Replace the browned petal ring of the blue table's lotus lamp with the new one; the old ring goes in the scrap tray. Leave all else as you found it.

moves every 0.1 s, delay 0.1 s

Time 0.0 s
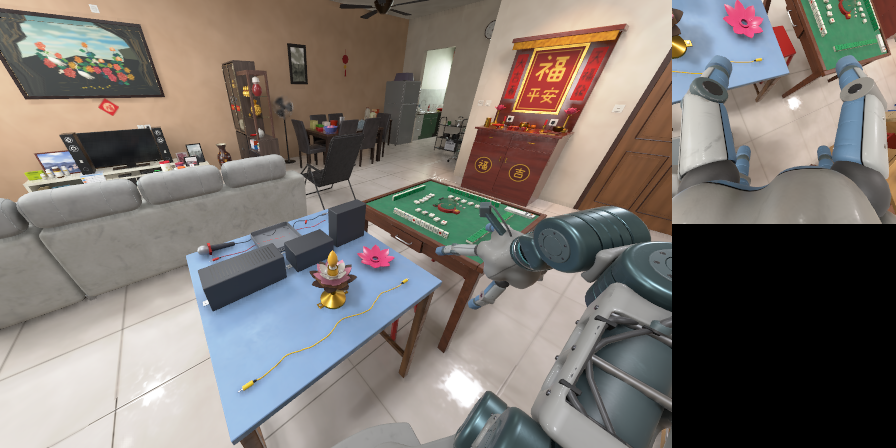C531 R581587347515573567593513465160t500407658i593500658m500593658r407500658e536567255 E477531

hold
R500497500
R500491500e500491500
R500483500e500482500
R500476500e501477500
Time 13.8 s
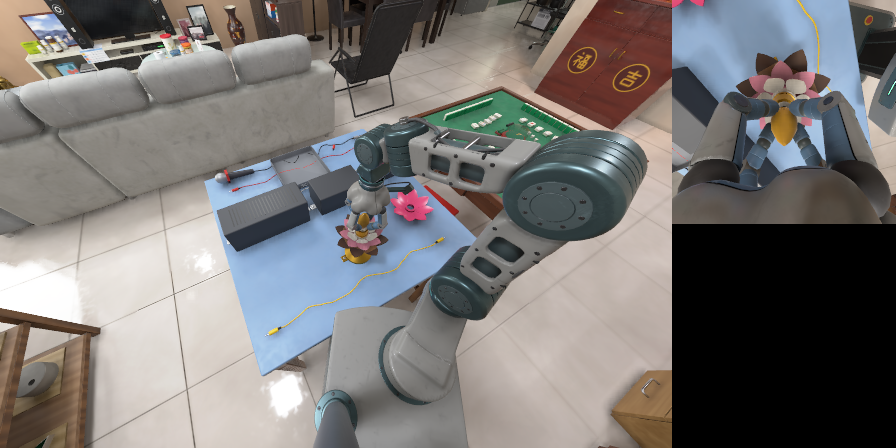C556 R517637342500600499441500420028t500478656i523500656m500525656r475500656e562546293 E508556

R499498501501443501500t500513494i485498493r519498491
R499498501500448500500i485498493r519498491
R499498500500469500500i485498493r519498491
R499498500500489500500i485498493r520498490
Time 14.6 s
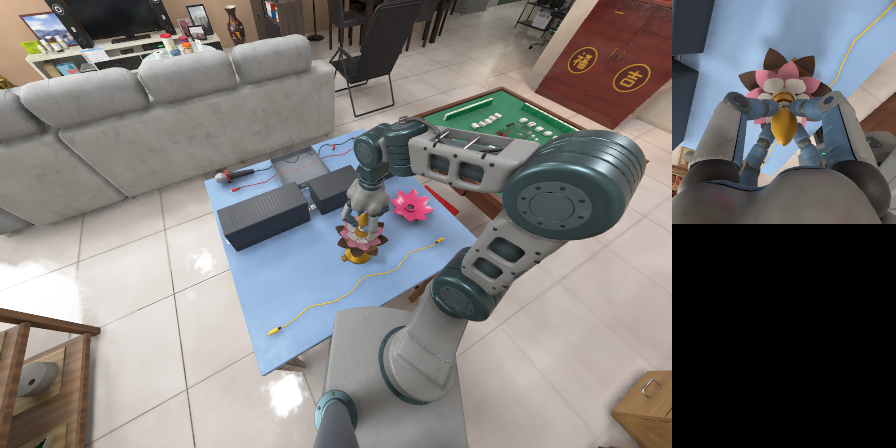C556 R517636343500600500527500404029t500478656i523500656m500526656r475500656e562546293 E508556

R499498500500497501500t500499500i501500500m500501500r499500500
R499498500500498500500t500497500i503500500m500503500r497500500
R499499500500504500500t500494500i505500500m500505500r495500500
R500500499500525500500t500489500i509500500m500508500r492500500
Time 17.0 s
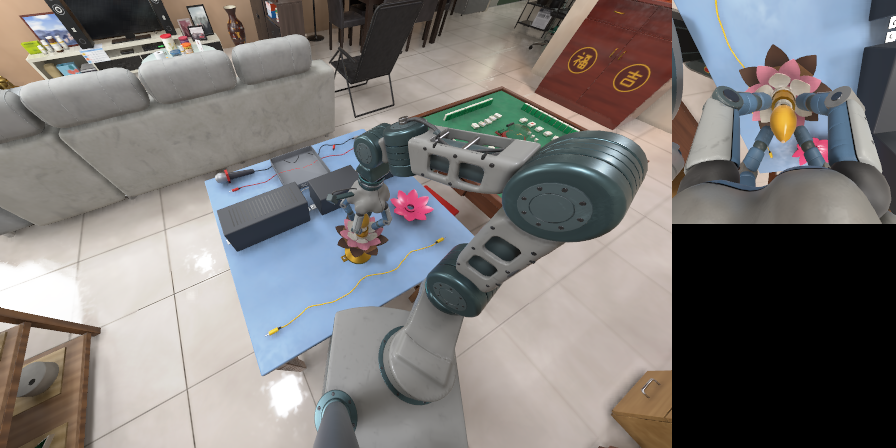C556 R517636343500600500552500585050t500465658i534500657m500534657r466500658e562546292 E508556

R499500500500557500500
R501499500500557500500
R500500500500556500500
R500500500500556500500
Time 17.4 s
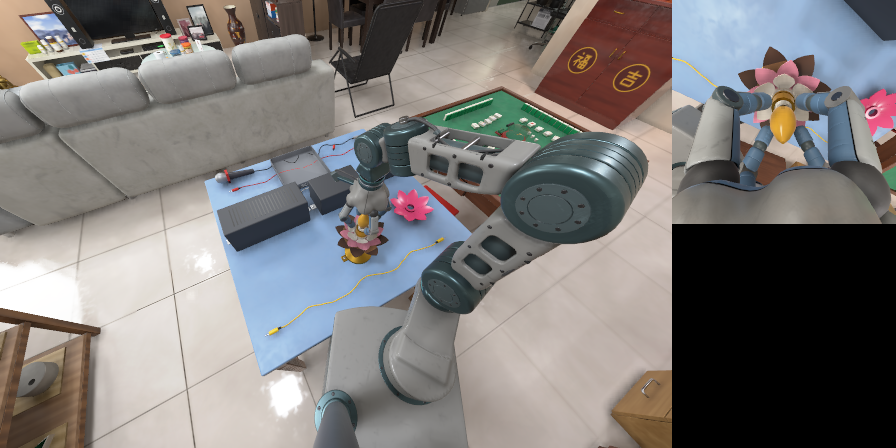C556 R517636342500600500598500518050t500465658i534500657m500534657r466500658e561546291 E508556

R500500500500552500500
R500500499500532500500
hold
hold
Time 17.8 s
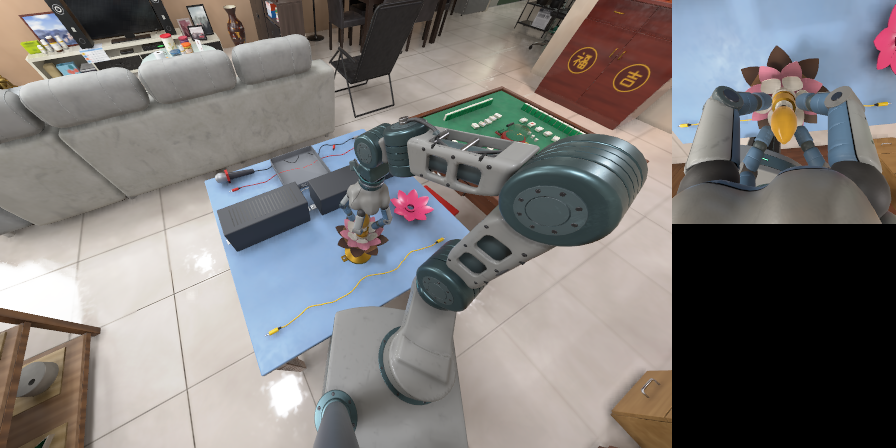C556 R517636342500600500592500460050t500465658i534500657m500534657r466500658e561546290 E508556

Rt500501500i499500500m500499500r501500500
R500500500500501500500t500512500i489500500m500489500r512500500
R500500500500503500500i489500500
R500500500500503500500t500513500i488500500m500488500r513500500
R500500500500497500500t500502499i497500499m500497499r503500499
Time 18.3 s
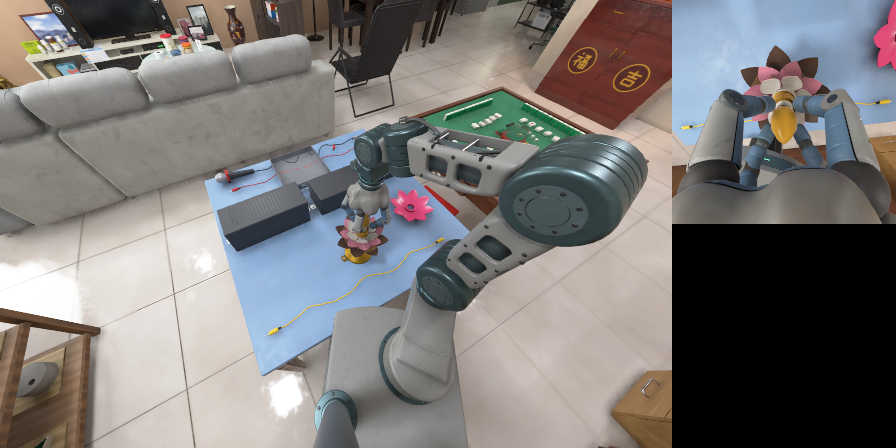C556 R517636342500600500591500458034t500474658i527500657m500527657r473500658e561546290 E508556

R500500500500477500500t500504497i494500497m500493496r508500496
R501500500500456500500t500506496i490500495m500489494r512500494
R500499501500446500500i490500495r511500494
R500499501500444500500t500507497i489500495m500489495r512500494
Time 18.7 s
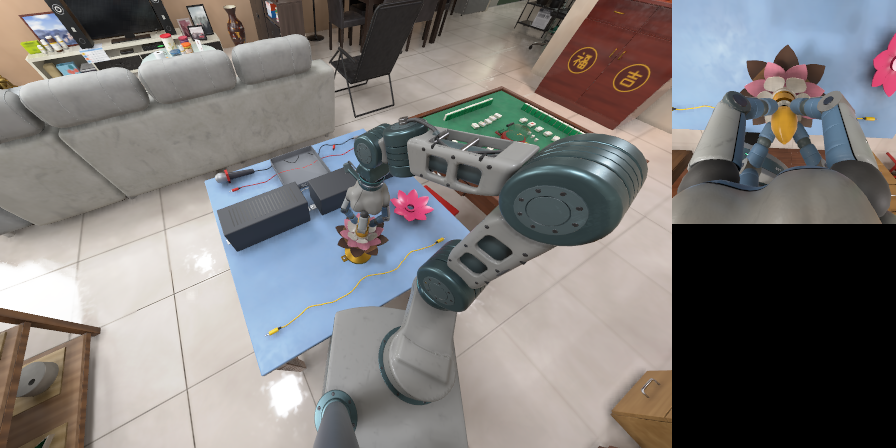C556 R517636342500600500599500489030t500476657i524500657m500525657r476500658e561546291 E508556

R500499501500443500500t500508496i488500494m500487494r514500493
R500498500500443500500
R501498501500443500500
R500498501500443500500
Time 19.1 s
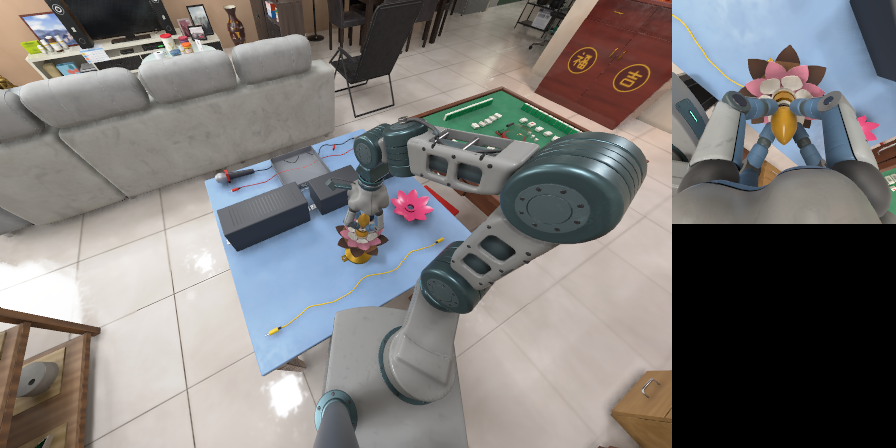C556 R517636342500600500575500566029t500476657i524500657m500524657r476500657e561546291 E508556

R500498501500444500500
R500498501500444500500
R500498501500443500500
R500498501500443500500
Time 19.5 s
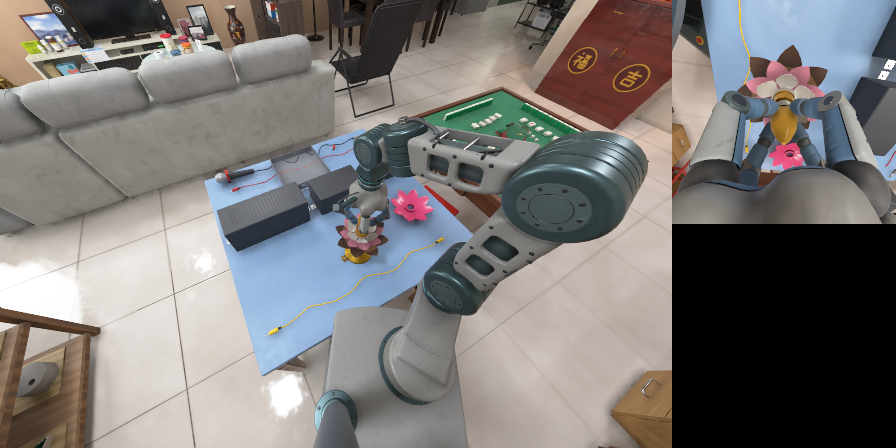C556 R517636342500600500502500600029t500476656i524500656m500524657r476500657e562546292 E508556

R500498501500444500500
R500498501500444500500
R500498501500443500500
R500498501500443500500
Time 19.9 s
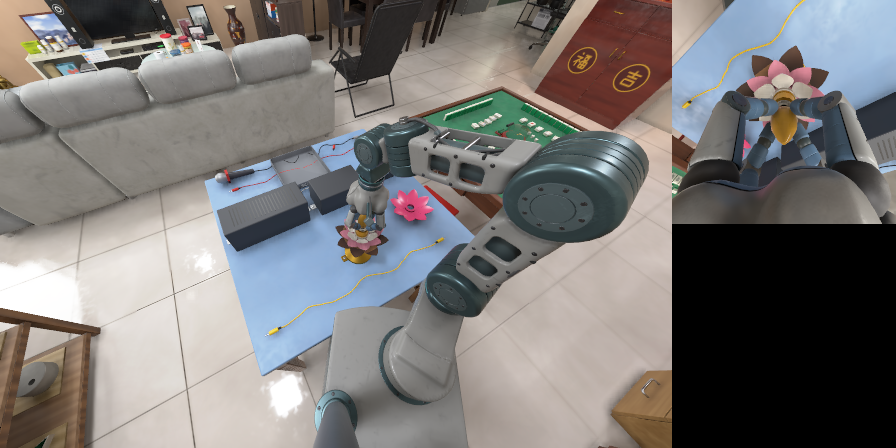C556 R517636342500600500427500568029t500476656i524500656m500524657r476500657e562546292 E508556

R500498501500443500500
R500498501500443500500
R500498501500444500500
R500498501500444500500
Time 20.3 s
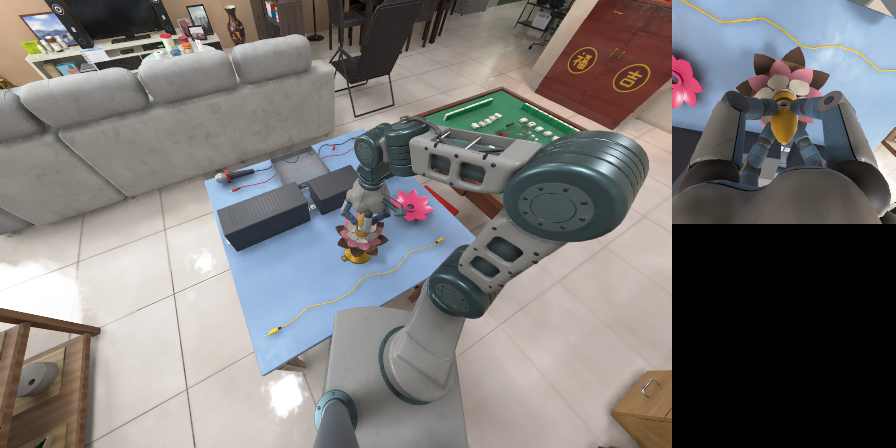C556 R517636342500600500400500491029t500476656i524500656m500524657r476500657e563546292 E508556

R500498501500443500500
R500498501501443500500
R500498500501443500500
R500498500500444500500
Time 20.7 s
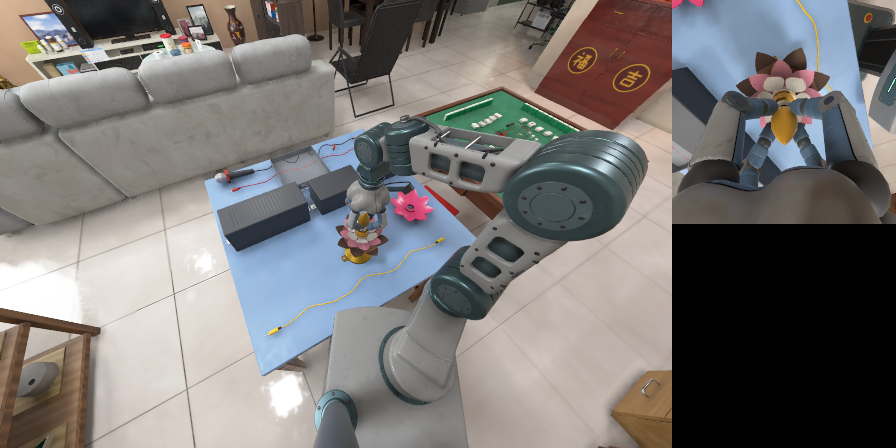C556 R517636342500600500440500420029t500476656i524500656m500524657r476500657e563546292 E508556

R500498501500444500500
R500498500500447500500
R500498500501466500500
hold
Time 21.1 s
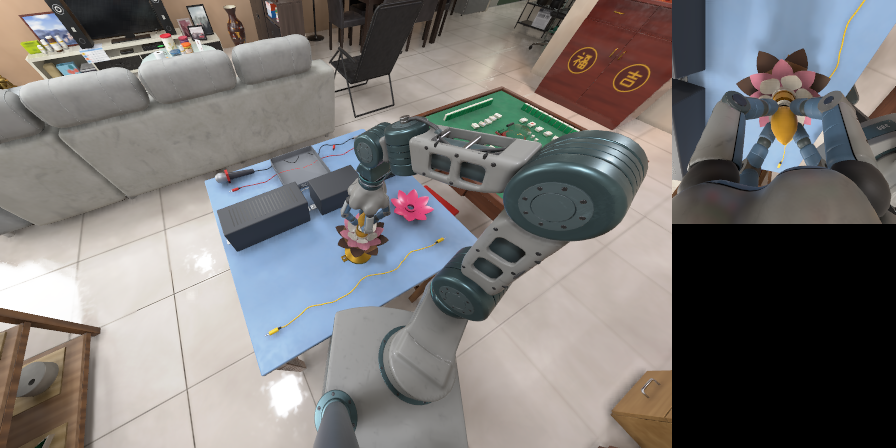C556 R517636342500600500516500401029t500476656i524500656m500524657r476500657e563546292 E508556

R500498500500498500500t500506498i490500496m500489495r512500495
Rt500505498i491500496m500490496r510500496
Ri492500497m500491497
Rt500504499i494500498m500493498r507500497
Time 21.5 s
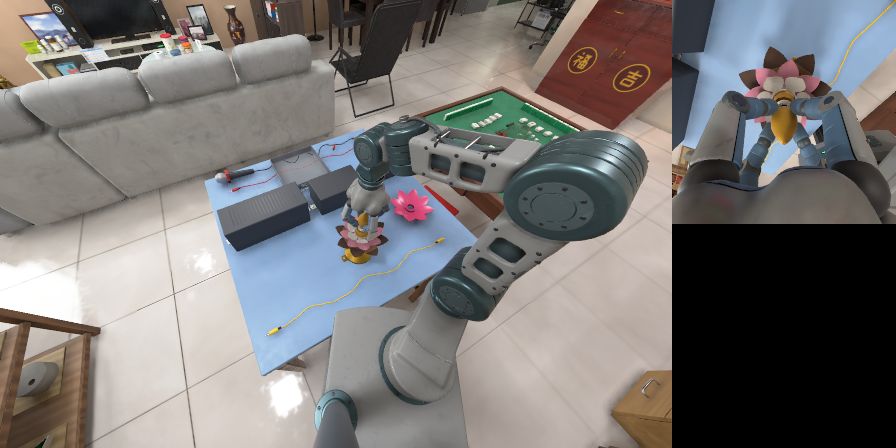C556 R517636342500600500528500404029t500476657i524500657m500525657r476500657e563546292 E508556

R500499500500498500500t500501500i498500499m500498499r503500499
R500499500500497500500t500499500i501500500m500501500r499500500
Rt500497500i503500500m500503500r497500500
R500499500500503500500t500495500i505500500m500505500r495500500
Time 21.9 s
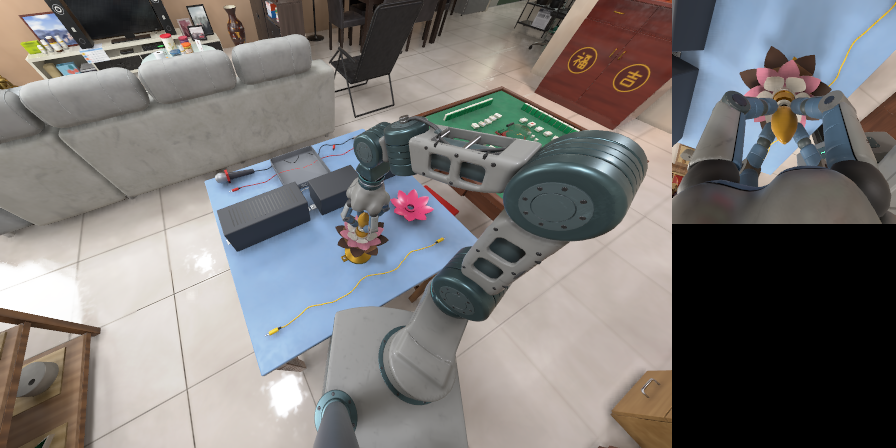C556 R517636342500600500530500405033t500475657i526500657m500526657r474500657e563546292 E508556

R500500500500522500500t500492500i508500500m500508500r491500500
R500501500500543500500r493500500
R501500500500553500500m500504500
R500500500500555500500t500498500
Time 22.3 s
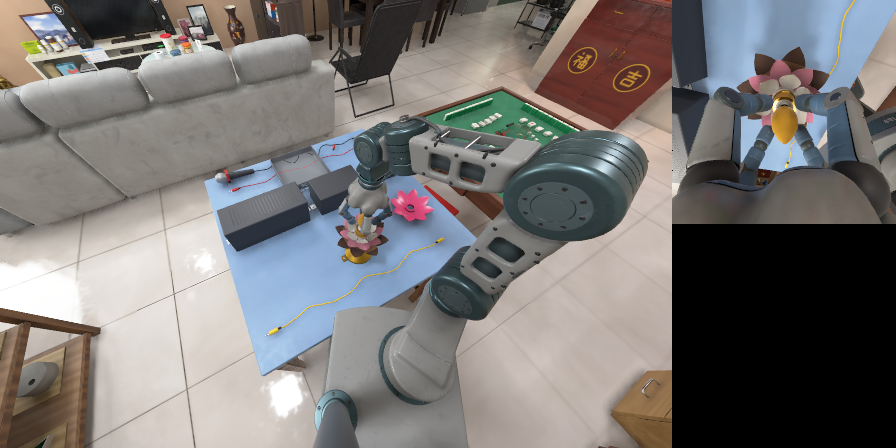C556 R517636342500600500488500401048t500467657i533500657m500534657r467500657e563546292 E508556

R500500500500556500500
R500500500500556500500
R500500500500556500500e503501501
R500500500500556500500
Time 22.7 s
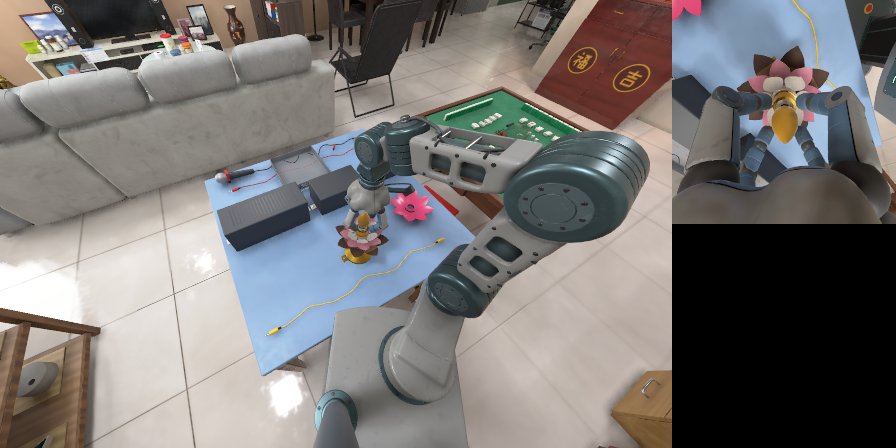C556 R517636342500600500419500441050t500466657i534500657m500534657r466500657e563546292 E508556

R501500499500556500500
R499500500500555500500
R500500500500555500500
R501500500500556500500
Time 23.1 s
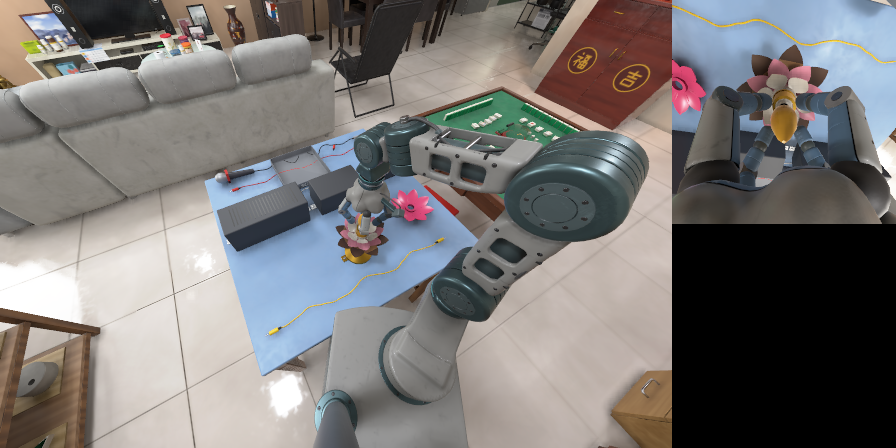C556 R517636342500600500402500519050t500466657i534500657m500534657r466500657e563546292 E508556

R500500500500556500500
R499500500500555501500
R500500500500555501500
R501499500500556500500
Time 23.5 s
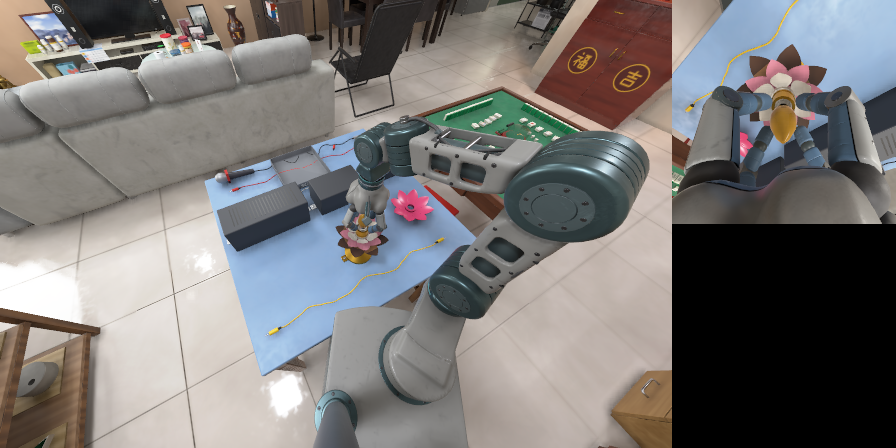C556 R517636342500600500447500585050t500466657i534500657m500534657r466500657e563546292 E508556

R500500500500556500500
R500500500500556500500
R501500500500556500500
R500500500500555500500
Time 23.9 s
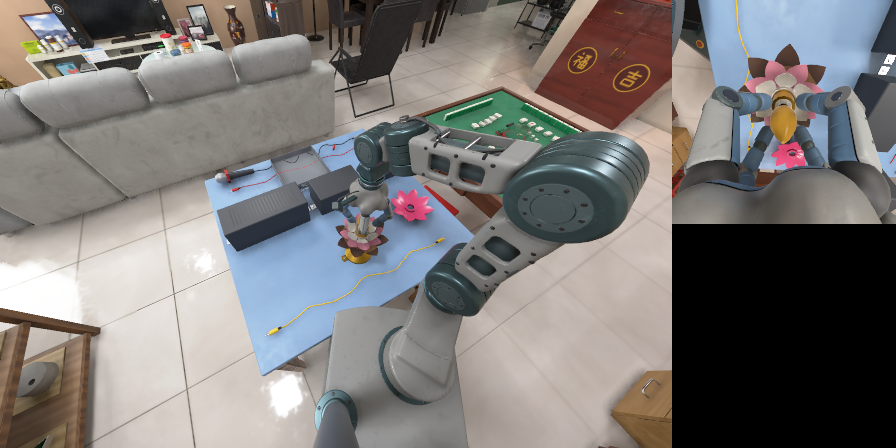C556 R517636342500600500526500597050t500466657i534500657m500534657r466500657e562546292 E508556

R499500500500555501500
R500500500500556501500
R501500500500556500500e501500501
R500500500500555500500
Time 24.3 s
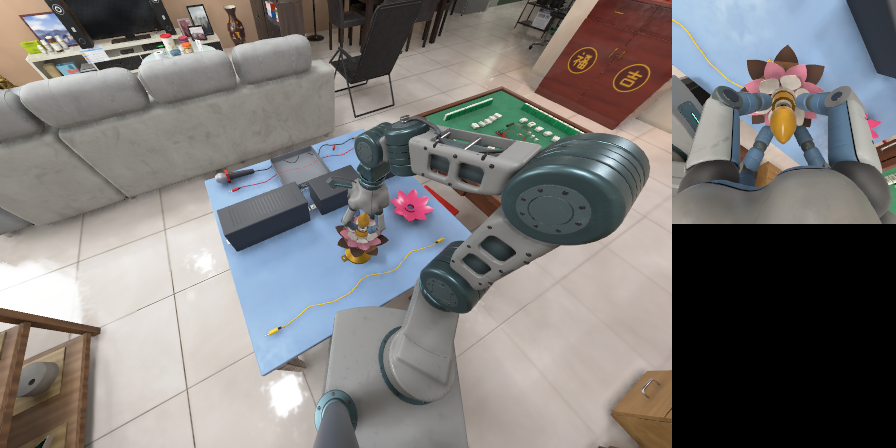C556 R517636342500600500588500547050t500466657i534500657m500534657r466500657e561546291 E508556

R500499500500555500500
R500499500500552500500
R500500500500533500500
R500500500500513500500
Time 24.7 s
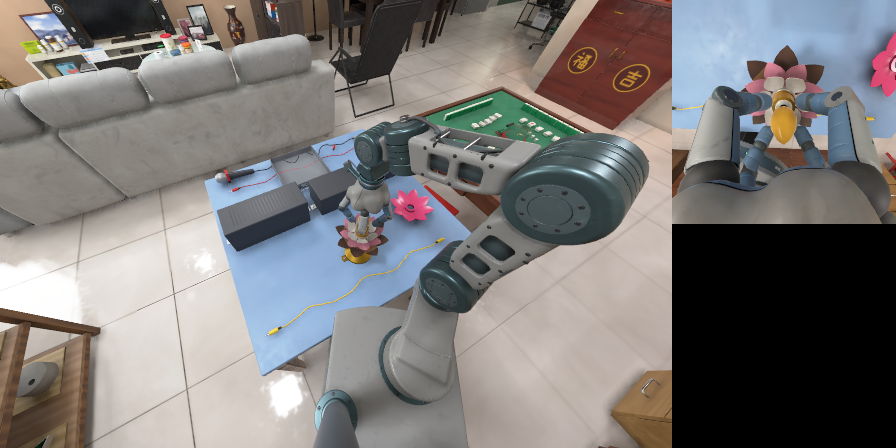C556 R517635342500600500596500473050t500466657i534500657m500534657r466500657e561546291 E508556

hold
hold
R500500500500501500500t500505500i495500500m500494500r506500500
R500500500500503500500t500511500i489500500m500488500r512500500
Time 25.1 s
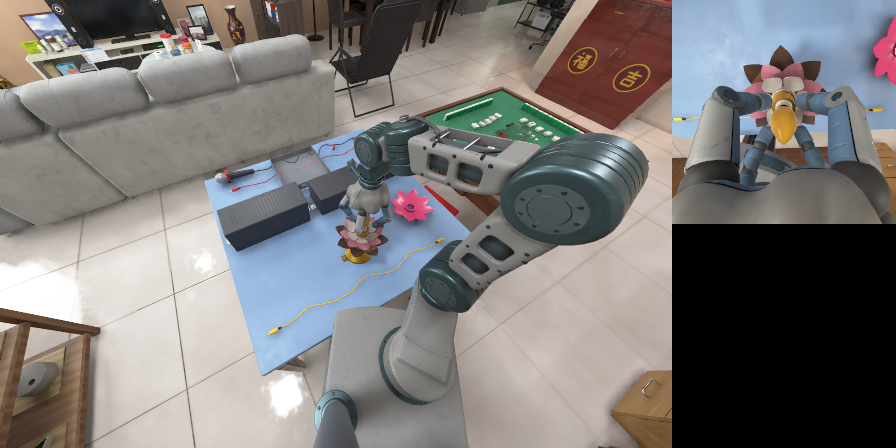C556 R517635342500600500595500468049t500466657i534500657m500534657r466500657e561546291 E508556

Rt500511500i489500500m500488500r512500500
R500500500500497500500t500511500i489500500m500489500r511500500
R500500500500477500500t500500499i498500499m500497498r503500498
R500500500500457500500t500502497i495500496m500492495r508500495
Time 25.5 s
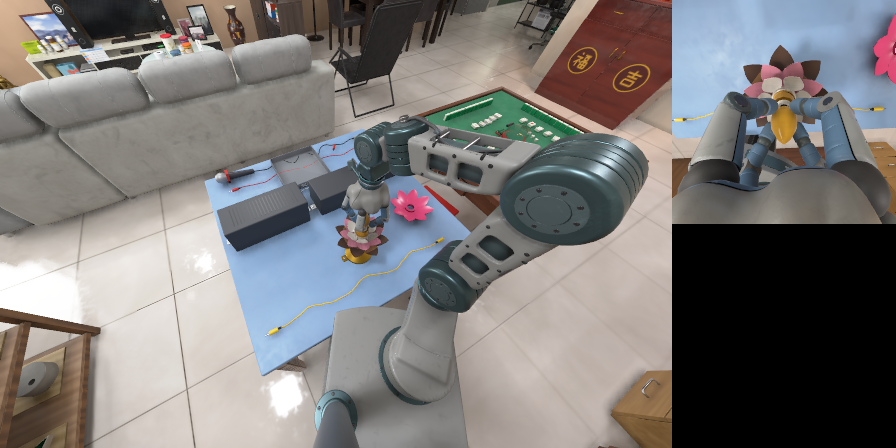C556 R517635342500600500596500471030t500476658i524500658m500525659r475500659e561546291 E508556

R501501500500446500500t500505496i491500494m500488493r512500493
R500500500500444500500t500506497i490500495m500488494
R500499500500444500500t500507497i489500495m500487494r513500494
R500498500500444500500
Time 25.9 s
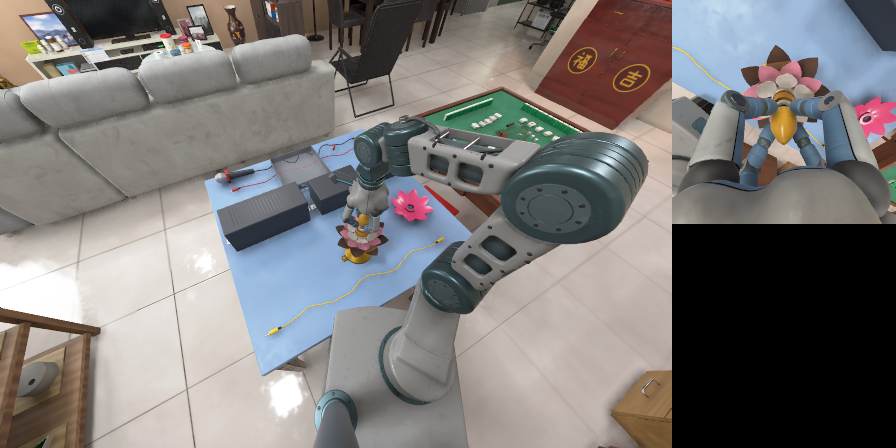C556 R517636342500600500589500546030t500476656i524500656m500524657r475500657e561546291 E508556

R500498500500444500500
R500499500500444500500
R501498501500445500500
R501498501500445500500
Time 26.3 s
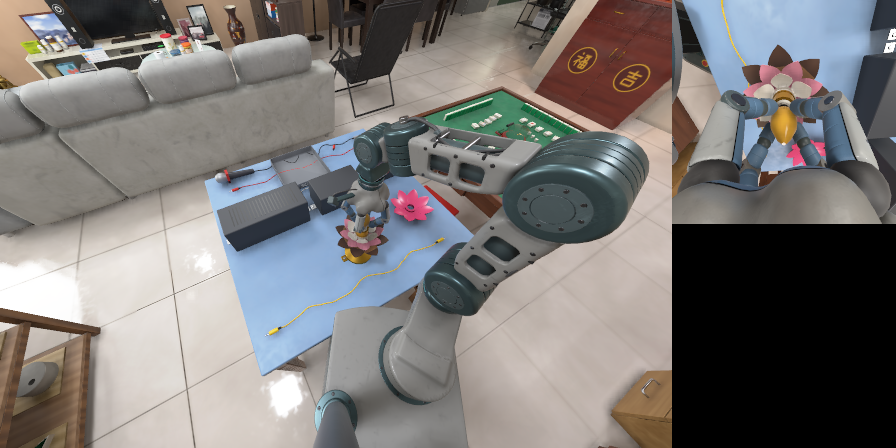C556 R517636342500600500526500597029t500476656i524500656m500524657r476500657e562546291 E508556

R500499501500444500500
R500498501500444500500
R500498501500444500500
R500498501500445500500
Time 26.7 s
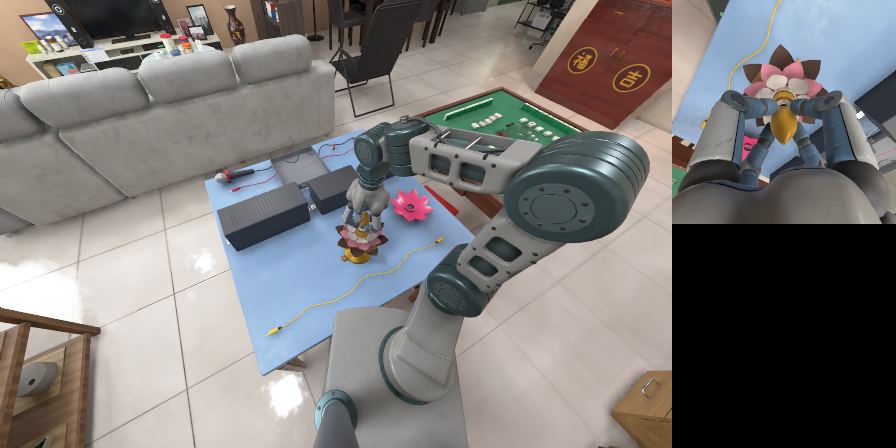C556 R517636342500600500447500585029t500476656i524500656m500524657r476500657e562546292 E508556

R500498501500445500500
R500498501500444500500
R500498501500444500500
R500498501500444500500
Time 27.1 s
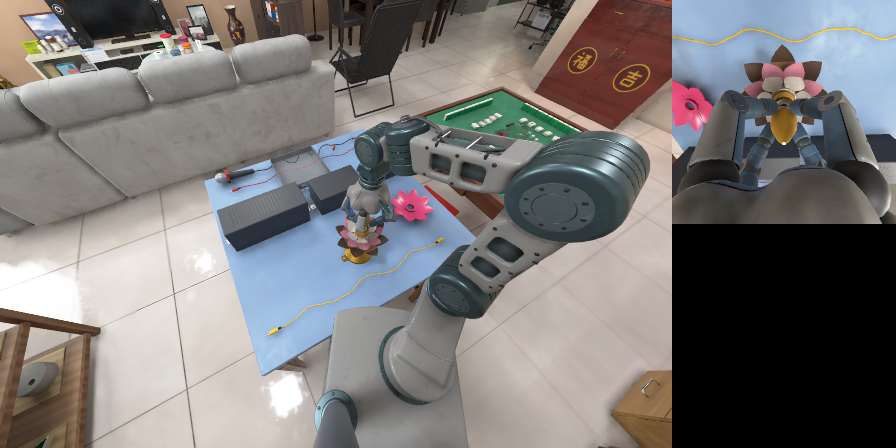C556 R517635342500600500402500519029t500476656i524500656m500524657r476500657e563546292 E508556

R500498501500444500500
R500498501500444500500
R500498501501445500500
R500498501501445500500
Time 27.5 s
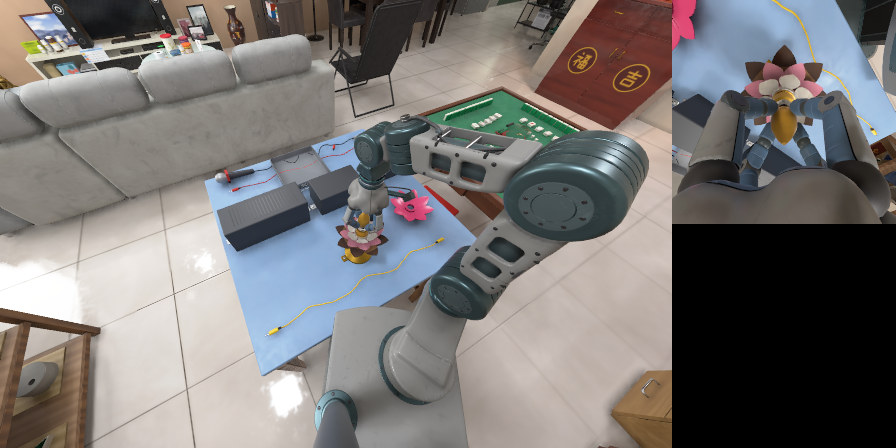C556 R517635342500600499419500441029t500476656i524500656m500524657r476500657e563546292 E508556

R500498501500444500500
R500498501500444500500
R500497501500444500500
R500496500500448500500
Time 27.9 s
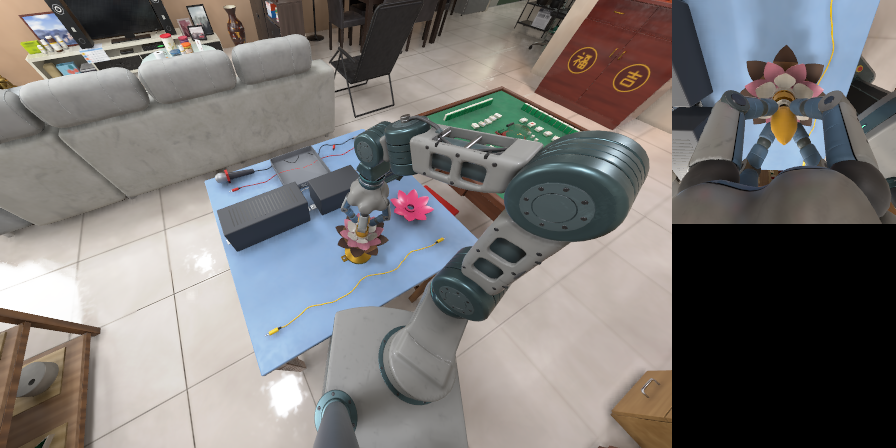C556 R517635342500600500488500401029t500476656i524500656m500524657r476500657e563546292 E508556

R500497500500467500500
R500496500
hold
R500499500500500500500t500503499i494499497m500492496r508499496
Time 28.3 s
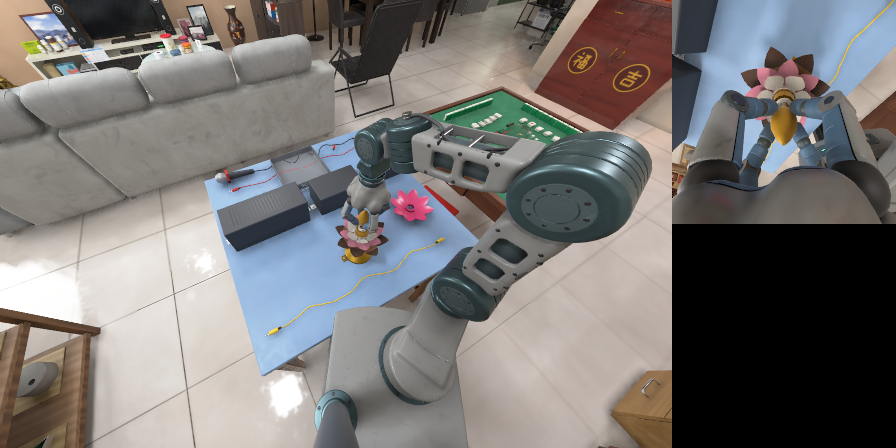C556 R517633342500600500527500404029t500476656i524500656m500524657r476500657e563546292 E508556

R500500500r508499496
Ri494499498
R500498500500502500500i494499498r509499497
R500488500500509500500
